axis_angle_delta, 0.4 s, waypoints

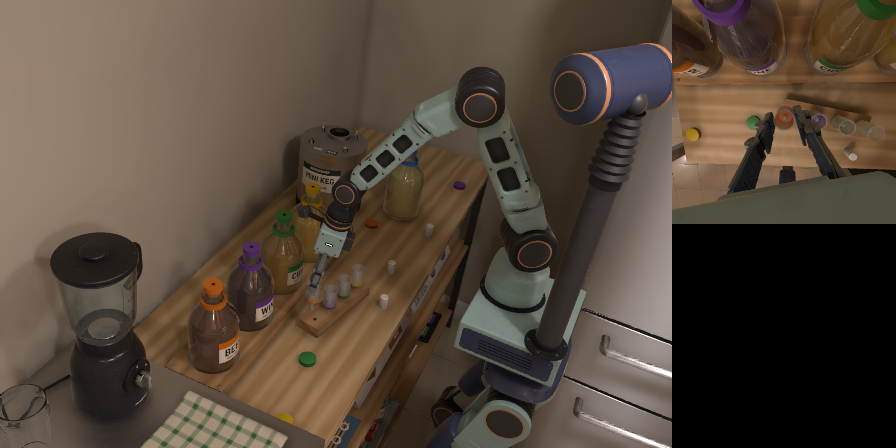R 464 142 158, 20 7 -98, 30 -95 -1, 34. Base. Camera -106 1317 1219, 34 -75 -56, -88 -47 9

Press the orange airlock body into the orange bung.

position: 5.3 9.2 9.9; rotation: -0.03 0.04 1.00 7.4; gripper: 2.8
base: 0.0 0.0 0.0
